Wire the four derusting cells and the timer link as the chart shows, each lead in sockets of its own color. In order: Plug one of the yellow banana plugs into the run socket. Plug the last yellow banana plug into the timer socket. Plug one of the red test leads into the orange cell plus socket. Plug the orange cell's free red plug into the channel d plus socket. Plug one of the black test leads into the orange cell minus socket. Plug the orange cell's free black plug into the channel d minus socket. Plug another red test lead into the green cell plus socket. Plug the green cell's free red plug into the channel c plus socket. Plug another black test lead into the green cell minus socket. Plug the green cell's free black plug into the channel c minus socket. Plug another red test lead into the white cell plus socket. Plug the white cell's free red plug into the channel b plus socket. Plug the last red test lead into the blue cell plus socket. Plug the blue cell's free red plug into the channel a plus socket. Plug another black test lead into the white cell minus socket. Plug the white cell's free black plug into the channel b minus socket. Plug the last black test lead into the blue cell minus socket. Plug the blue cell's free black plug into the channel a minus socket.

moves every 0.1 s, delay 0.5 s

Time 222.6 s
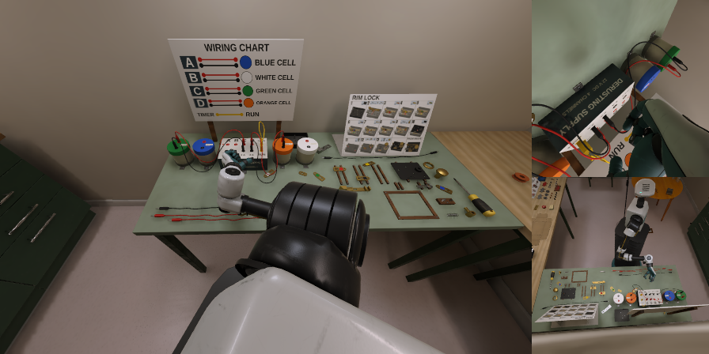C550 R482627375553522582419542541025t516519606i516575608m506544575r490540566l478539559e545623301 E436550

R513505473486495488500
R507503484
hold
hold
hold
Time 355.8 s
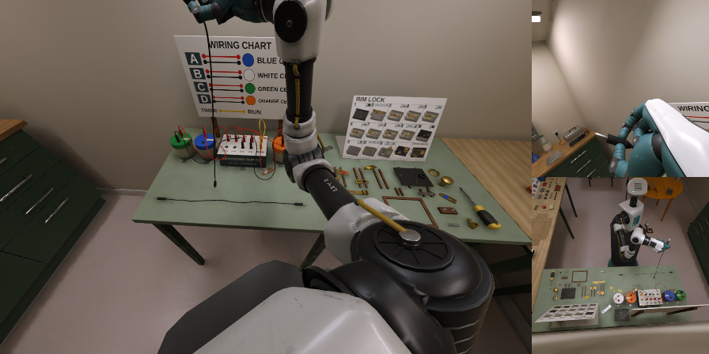C550 R466517359409540487472467590000t518535606i519555607m506545563r490543556l478542551e526585331 E468550

R536547512510510475500
R530551513508510478500
R527554514507510481500
R525555515507509483500
R525554516508509482500
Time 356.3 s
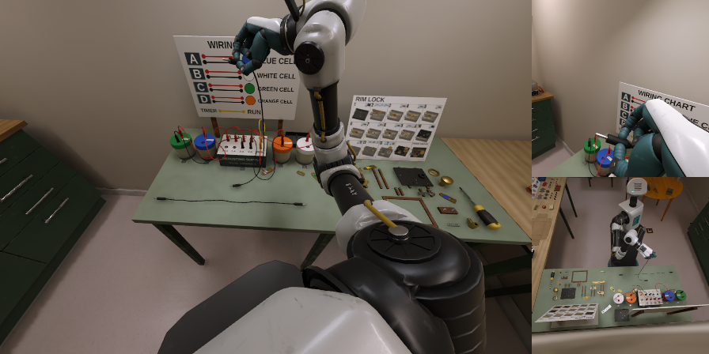C550 R486541363436576508469464588000t518535606i519555607m506545563r490543556l478542551e546589329 E468550

R527553517509507480500
R529551519511505478500
R533546523513502474500
R537542527515499470500
R540534530516496466500
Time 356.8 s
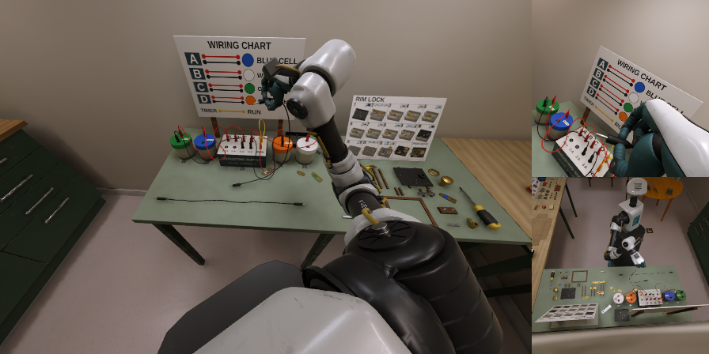C550 R502567371467590527471463588000t518535606i519555607m506545563r490543556l478542551e561600319 E468550

R541528533517494462500
R540520534517492461500
R538516534516490460500
R536513534515490460500
R535513533514490461500
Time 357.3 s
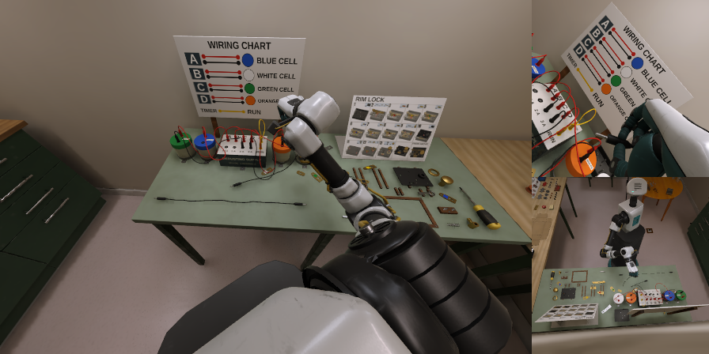C550 R519590383506588547458460582000t518535606i519555607m506545563r490543556l478542551e571610304 E468550

R532518530512491465500
R528524525510492470500
R519530517507494480500
R510532509504497489500
R502528502
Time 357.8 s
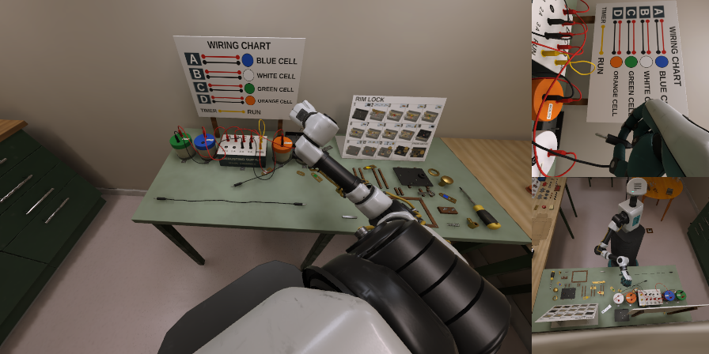C550 R540598401545555570426479564000t518535606i519555607m506545563r490543556l478542551e583606297 E468550

R498522499
R498512499
hold
hold
hold
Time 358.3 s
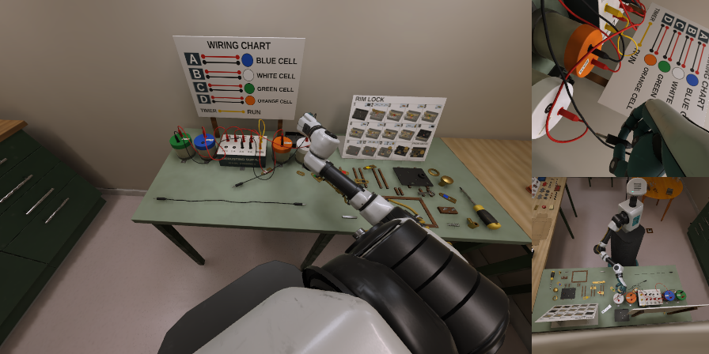C550 R551610411553527580417501555000t518535606i519555607m506545563r490543556l478542551e585607293 E468550

R499498499
hold
hold
R500499500
hold
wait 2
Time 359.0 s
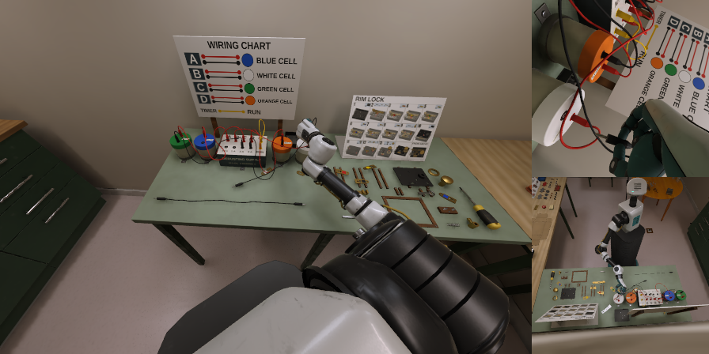C550 R551615411553527580417501555000t518535606i519555607m506545563r490543556l478542551e582611291 E468550

R498508497500499504500
R497517496499499507500
R496525495499499509500
R496523496499500508500
R497521497500500505500
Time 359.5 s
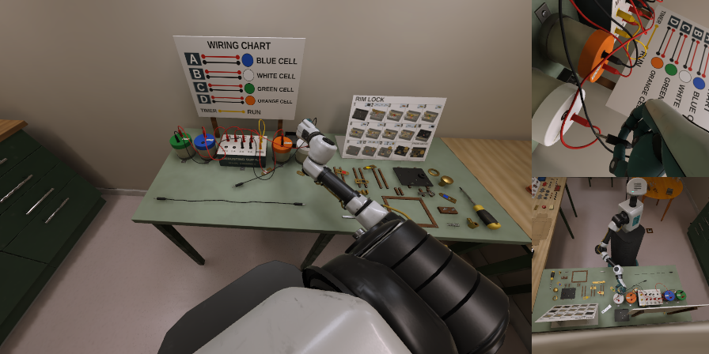C550 R551615411553527580417501555000t518535606i519555607m506545563r490543556l478542551e582611291 E468550

R498516499500500502500
R497509505
R496503512
R495498516
R495497515
